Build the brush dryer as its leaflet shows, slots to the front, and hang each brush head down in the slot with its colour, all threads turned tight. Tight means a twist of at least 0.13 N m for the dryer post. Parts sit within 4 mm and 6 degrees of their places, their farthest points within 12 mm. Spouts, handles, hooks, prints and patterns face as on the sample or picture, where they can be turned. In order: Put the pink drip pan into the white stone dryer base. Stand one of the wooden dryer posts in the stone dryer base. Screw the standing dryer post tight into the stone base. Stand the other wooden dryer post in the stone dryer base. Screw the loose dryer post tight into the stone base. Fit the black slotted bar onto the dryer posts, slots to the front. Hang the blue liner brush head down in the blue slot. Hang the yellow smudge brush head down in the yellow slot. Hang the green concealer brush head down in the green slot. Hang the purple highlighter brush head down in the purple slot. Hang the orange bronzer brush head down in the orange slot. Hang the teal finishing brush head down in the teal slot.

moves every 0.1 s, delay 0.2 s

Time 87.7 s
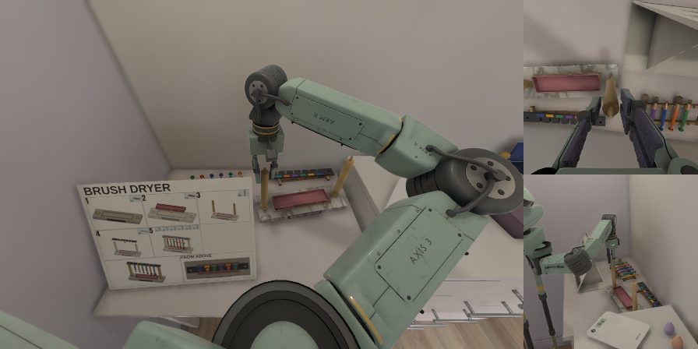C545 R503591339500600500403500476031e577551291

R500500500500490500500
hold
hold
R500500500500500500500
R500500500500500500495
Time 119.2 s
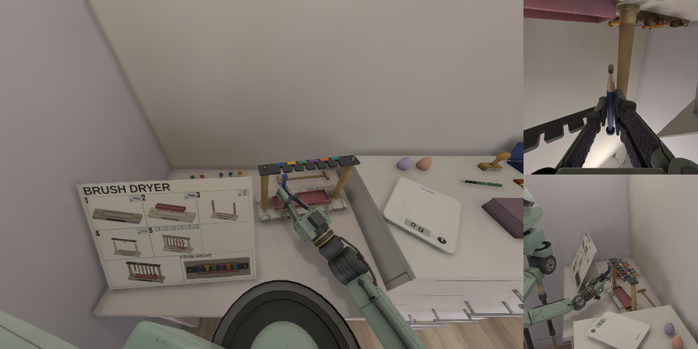C545 R518603331440476577421500439010e579606197

R498501515500501500500
R497500514
R498500511
R499500508
R499501505
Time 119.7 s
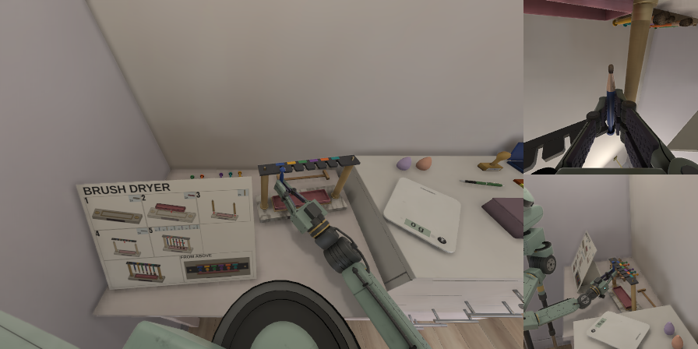C545 R517603338441476577421500439010e581611205

R499502502
R500502500
R501501499500500500512
hold
R500501500
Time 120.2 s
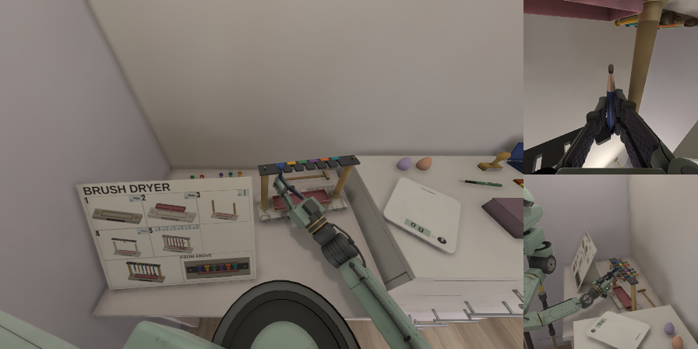C545 R516603340441476577421500439010e582612207

hold
hold
hold
hold
R504501495
R508501489
